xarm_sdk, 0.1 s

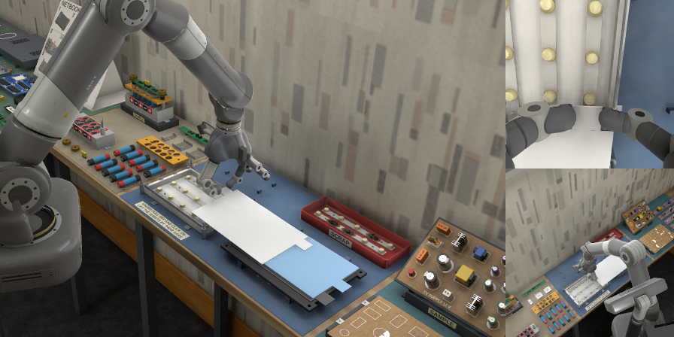R 519 242 50, -3 6 -100, 88 48 0, 20, tips 0 -25 158, 30 115 165, 0 19 160, -30 121 160. Base. Camera 222 -1080 899, 23 83 -50, 97 -25 3
arm.set_servo_cartesian([518.6, 242.0, 49.8, 180.0, -3.9, 118.4])
arm.set_gripper_position(114)
arm.move_thumb(0.0, -25.1, 158.0)
arm.move_index(30.3, 114.7, 165.4)
arm.move_middle(0.0, 18.6, 159.8)
arm.move_ring(-30.3, 121.0, 160.4)
base.move(0.0, 0.0, 0.0)

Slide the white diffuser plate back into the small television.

arm.set_servo_cartesian([494.6, 285.5, 50.1, 180.0, -4.1, 118.5])
arm.set_gripper_position(31)
arm.move_thumb(0.0, -22.6, 156.9)
arm.move_index(30.3, 119.6, 161.1)
arm.move_middle(0.0, 14.5, 158.3)
arm.move_ring(-30.3, 120.8, 160.8)
base.move(0.1, 0.0, 0.0)
